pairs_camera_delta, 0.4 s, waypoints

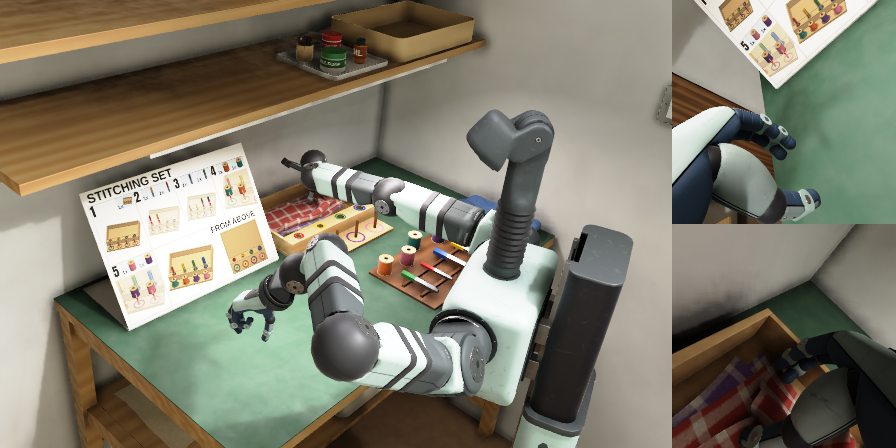R -50 -81 1972, -22 72 66, 57 -45 68, 54, tips 12 3 104, 20 72 106, 5 67 105, -8 34 56. L -155 200 1292, -7 85 52, 90 28 -34, 40, tips 12 -14 104, 20 -66 105, 6 -66 105, -8 -34 56. Base. Camera 976, 7 -85 -51

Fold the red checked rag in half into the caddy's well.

R: position x=+2 y=-12 z=-6 rotation rx=-0.1 ry=+0.0 rz=+0.0 grip=+10 thumb thumb_x=+0 thumb_y=-2 thumb_z=+0 index index_x=+0 index_y=+1 index_z=+0 middle middle_x=+0 middle_y=+13 middle_z=+0 ring ring_x=+0 ring_y=+0 ring_z=+0 | L: position x=+0 y=-1 z=+1 rotation rx=+0.0 ry=-0.1 rz=+0.1 grip=+1 thumb thumb_x=+0 thumb_y=+0 thumb_z=+0 index index_x=+0 index_y=+0 index_z=+0 middle middle_x=+0 middle_y=+0 middle_z=+0 ring ring_x=+0 ring_y=+0 ring_z=+0 | base forward=+0 left=+0 turn_left=+0.0
